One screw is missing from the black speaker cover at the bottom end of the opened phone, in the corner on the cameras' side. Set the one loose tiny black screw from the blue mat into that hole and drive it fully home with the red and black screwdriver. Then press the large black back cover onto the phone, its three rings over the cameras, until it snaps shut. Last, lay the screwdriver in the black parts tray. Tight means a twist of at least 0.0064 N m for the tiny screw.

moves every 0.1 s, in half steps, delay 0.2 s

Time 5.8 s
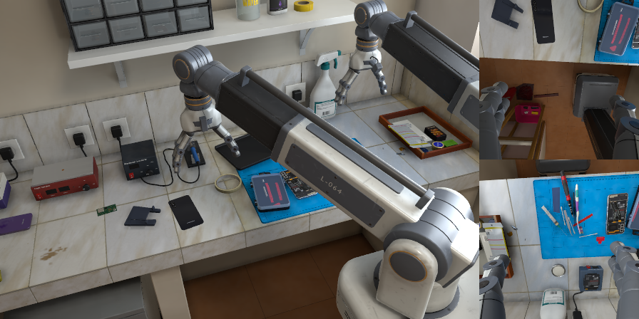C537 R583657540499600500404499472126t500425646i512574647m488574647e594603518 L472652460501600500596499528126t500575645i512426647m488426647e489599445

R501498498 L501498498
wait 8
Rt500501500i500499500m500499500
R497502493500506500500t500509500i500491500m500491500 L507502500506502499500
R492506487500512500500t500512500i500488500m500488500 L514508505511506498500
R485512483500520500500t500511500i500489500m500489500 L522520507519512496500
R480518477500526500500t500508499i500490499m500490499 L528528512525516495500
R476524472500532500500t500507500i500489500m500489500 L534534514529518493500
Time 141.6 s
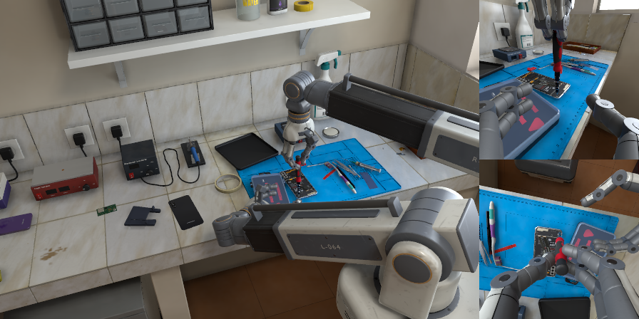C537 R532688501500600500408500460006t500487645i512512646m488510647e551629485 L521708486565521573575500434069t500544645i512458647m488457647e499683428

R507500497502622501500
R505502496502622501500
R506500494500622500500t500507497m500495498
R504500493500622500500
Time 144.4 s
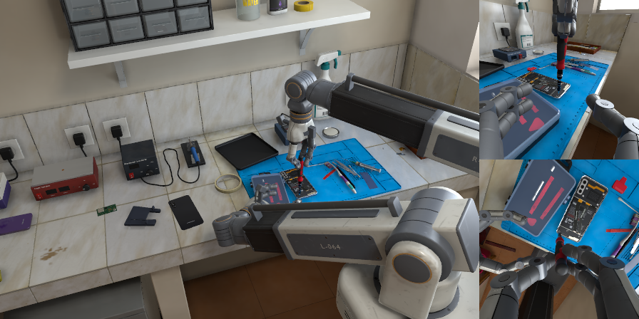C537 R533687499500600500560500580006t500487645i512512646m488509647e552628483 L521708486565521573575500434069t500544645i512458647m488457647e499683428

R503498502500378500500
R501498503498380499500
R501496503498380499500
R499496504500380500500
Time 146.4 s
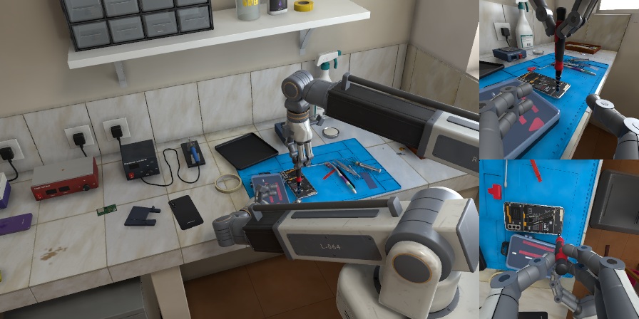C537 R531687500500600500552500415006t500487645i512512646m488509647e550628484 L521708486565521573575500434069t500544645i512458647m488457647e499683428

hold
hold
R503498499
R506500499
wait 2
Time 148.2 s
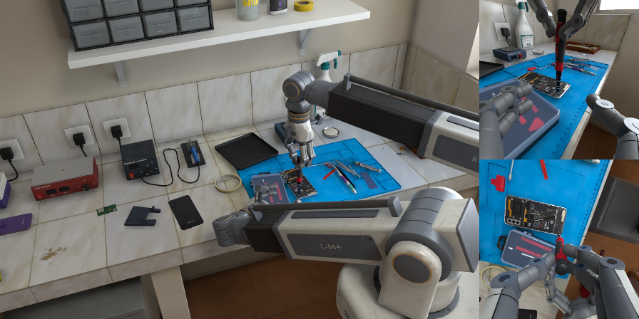C537 R531687500500600500556500417006t500487645i512512646m488509647e551629484 L521708486565521573575500434069t500544645i512458647m488457647e499683428

R501502498
R503502499
hold
hold
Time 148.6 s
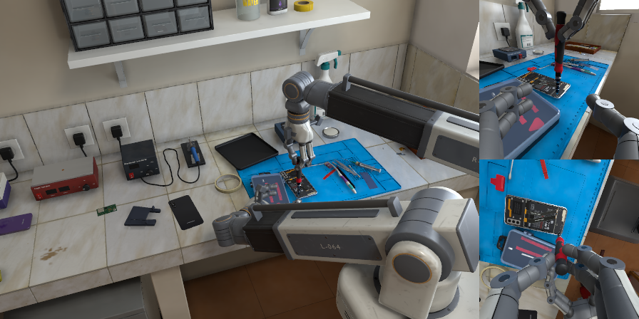C537 R531688500500600500556500417006t500487645i512512646m488509646e550629484 L521708486565521573575500433069t500544645i512458647m488457647e499683428

hold
R502500501500548500500
R502500501503598499500
R502500501503620499500
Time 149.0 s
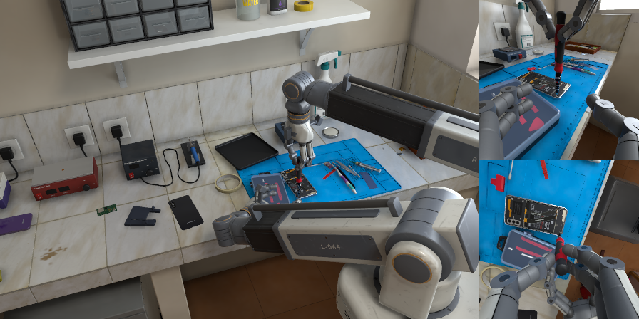C537 R531688500500600500554500416006t500487645i512512646m488509646e551629484 L521708486565521573575500434069t500544645i512458647m488457647e499683428

R502500501500622500500
R503500502500622500500
R505500503502622501500
R506500502502622501500
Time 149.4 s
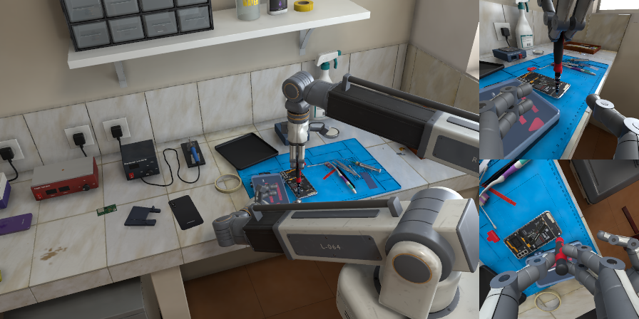C537 R531688501500600500472500404006t500487645i512512646m488509646e550629485 L521708486565521573575500434069t500544645i512458647m488457647e499683428

R506500502500622500500
R504500501500622500500
R506500499500622500500
R506500499500622500500
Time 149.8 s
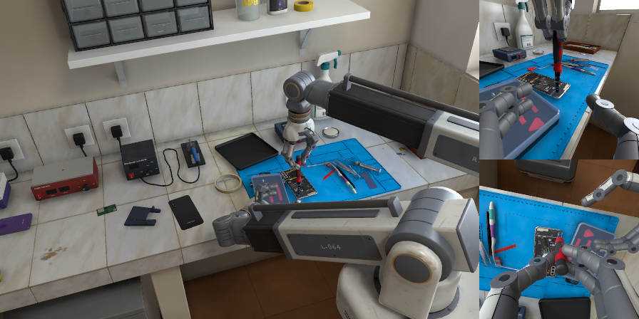C537 R532688501500600500408500460006t500487645i512512646m488509646e551629485 L521708486565521573575500434069t500544645i512458647m488457647e499683428

R506500499502622501500
R505500496503620499500
R505500496500620500500
R503500495500622500500
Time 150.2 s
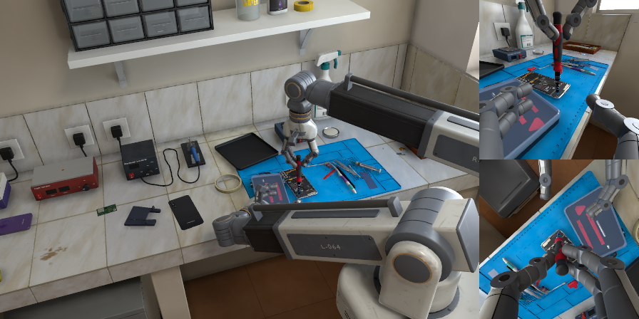C537 R532688501500600500411500545006t500487645i512512646m488509646e552629485 L521708486565521573575500433069t500544645i512458647m488457647e499683428

R503500495500622500500
R503500495502622501500
R502500497502622501500i500491496
R501500496500622500500
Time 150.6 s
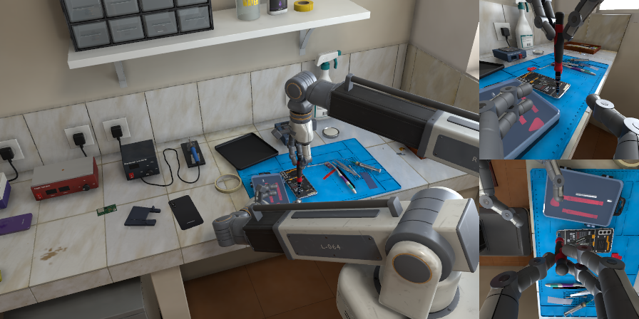C537 R533688501500600500477500597006t500487645i512512646m488509646e552629485 L521708486565521573575500433069t500544645i512458647m488457647e499683428

R499500494500622500500
R499500494501622498500
R499500497501622498500
R498500499502622501500
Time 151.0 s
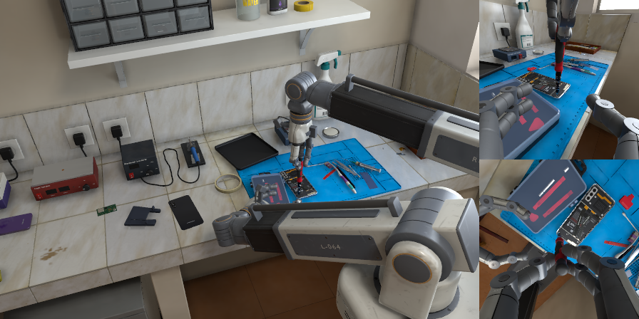C537 R532688500500600500560500580006t500487645i512512646m488509646e552629484 L521708486565521573575500434069t500544645i512458647m488457647e499683428

R498500499502622501500
R498500499500622500500
R498500499500614500500
R500498500500572500500
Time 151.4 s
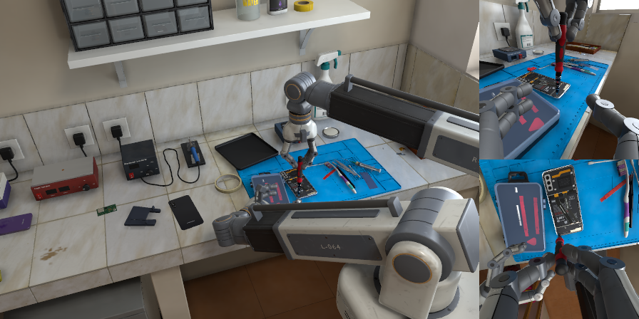C537 R532688500500600500600500504006t500487645i512512646m488509646e551629484 L521708486565521573575500434069t500544645i512458647m488457647e499683428

R501494498500528500500
R501492498
R501490498500494500500
R503492499500452500500
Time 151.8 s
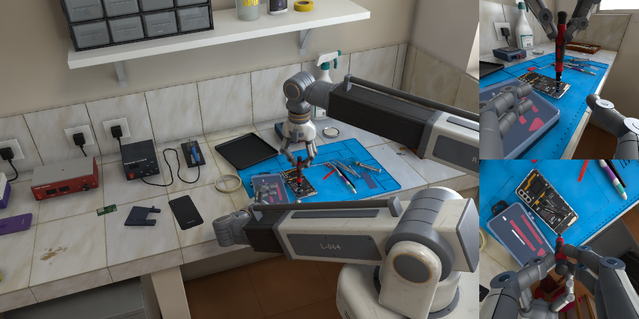C537 R531688500500600500593500462006t500487645i512512646m488509646e551629484 L521708486565521573575500434069t500544645i512458647m488457647e499683428

R506494499500406500500
R506496499500384500500
R506496499500380500500
R506498499500380500500
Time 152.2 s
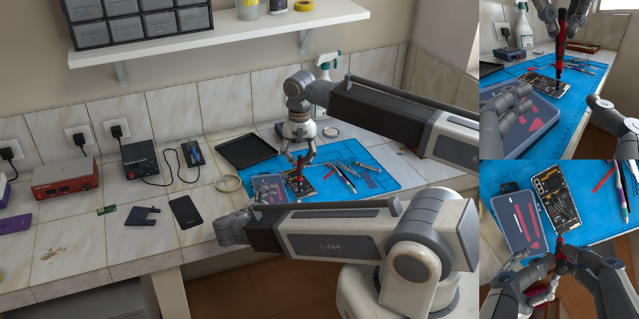C537 R532687500500600500600500506006t500487645i512512646m488509646e551628484 L521708486565521573575500434069t500544645i512458647m488457647e499683428

R504498501500380500500
R504498501498380499500
R503496502498380499500
R503496502497380501500
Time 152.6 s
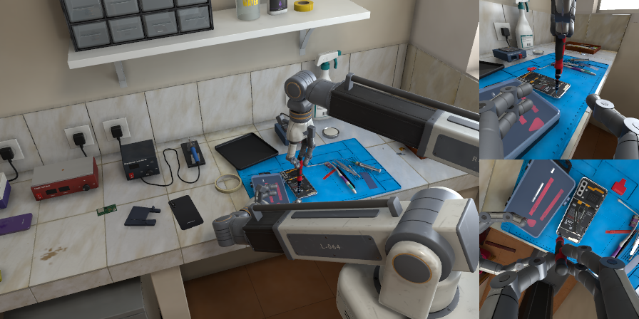C537 R532687500500600500560500580006t500487645i512512646m488509646e552628483 L521708486565521573575500433069t500544645i512458647m488457647e499683428

R503498502499380502500
R503498502499378502500
R501498503500378500500
R501496503500380500500
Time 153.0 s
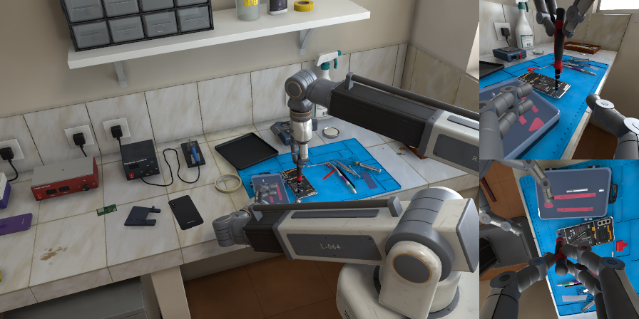C537 R533687501500600500477500597006t500487645i512512646m488509646e552628484 L521708486565521573575500434069t500544645i512458647m488457647e499683428

R499496502498380499500
R499496502498380499500
R497498501500380500500
R498498499499380502500
